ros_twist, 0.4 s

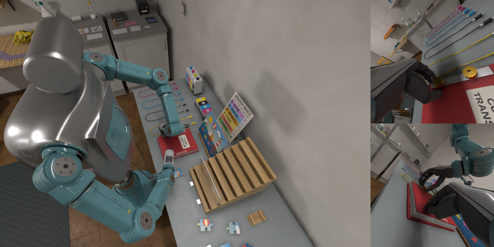R 325 35 36, 9 50 -86, 16 84 51, 0, tips 15 49 121, 24 51 126, 6 54 126. L 309 171 45, -1 0 -100, 63 -78 -1, 30, tips 15 -26 124, 24 -70 125, 6 -71 125. Base. Camera 362 -462 1020, 6 59 -80, 100 -8 1

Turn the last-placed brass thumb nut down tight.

right_twist: {linear: {x: 0.000, y: 0.000, z: 0.000}, angular: {x: 0.00, y: 0.00, z: 0.00}}
right_gripper: {position: 0.000}
right_thumb: {thumb_x: 0.000, thumb_y: 0.000, thumb_z: 0.000}
right_index: {index_x: 0.000, index_y: 0.000, index_z: 0.000}
right_middle: {middle_x: 0.000, middle_y: 0.000, middle_z: 0.000}
left_twist: {linear: {x: -0.001, y: -0.001, z: 0.044}, angular: {x: -0.01, y: 0.00, z: 1.50}}
left_gripper: {position: 0.047}
left_thumb: {thumb_x: 0.000, thumb_y: 0.000, thumb_z: 0.000}
left_index: {index_x: 0.000, index_y: -0.007, index_z: 0.000}
left_middle: {middle_x: 0.000, middle_y: 0.000, middle_z: 0.000}
cmd_vel: {linear: {x: 0.001, y: 0.000}, angular: {z: -0.001}}
